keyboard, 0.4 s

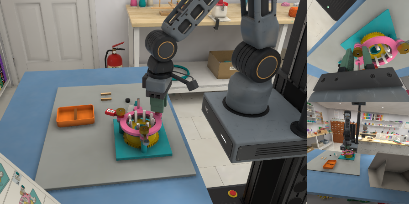R 28 461 747, 1 100 1, -29 1 -96, 26. Base. Camera 573, 1 52 86, 100 -3 0

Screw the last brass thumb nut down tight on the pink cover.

> e47 j1 x26
